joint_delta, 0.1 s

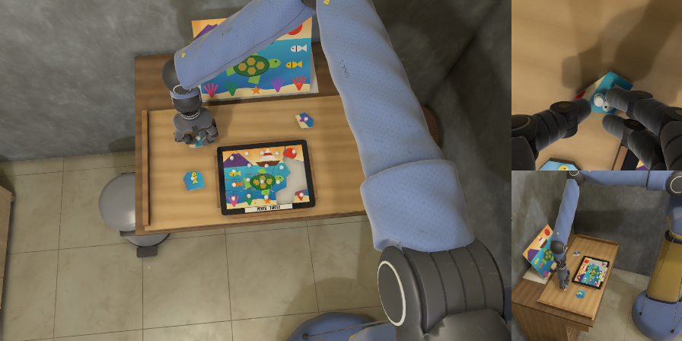R joints 5 90 -46 92 -48 -1 -96, 420 -823 47, 0 0 -100, -99 -12 0, 12, tips 0 -17 177, 15 18 178, -15 17 178. Torso joints 915. Base. Camera 322 -210 1348, -5 -35 -94, -99 14 0

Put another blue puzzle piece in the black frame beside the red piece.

R499495500497502496498490t500506500i500495500m500495500 B500500500
